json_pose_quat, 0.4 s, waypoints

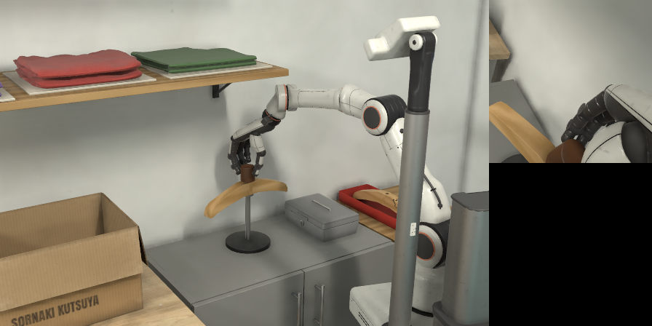R 698 354 278, -3 0 -100, 68 73 -2, 40, tips 21 35 176, 31 96 177, 5 97 178, -18 91 173, -39 95 155. Base. Camera -1252 820 983, 92 -22 -32, -23 -97 -1
{"arm": {"position": [0.698, 0.354, 0.278], "rotation": [0.014, -0.368, -0.930, 0.003], "gripper": 0.040, "thumb": [0.021, 0.035, 0.176], "index": [0.031, 0.096, 0.177], "middle": [0.005, 0.097, 0.178], "ring": [-0.018, 0.091, 0.173], "little": [-0.039, 0.095, 0.155]}, "base": [0.000, 0.000, 0.000]}

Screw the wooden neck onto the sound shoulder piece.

{"arm": {"position": [0.698, 0.355, 0.273], "rotation": [0.008, -0.564, -0.826, 0.006], "gripper": 0.025, "thumb": [0.021, 0.051, 0.173], "index": [0.030, 0.088, 0.176], "middle": [0.006, 0.090, 0.176]}}
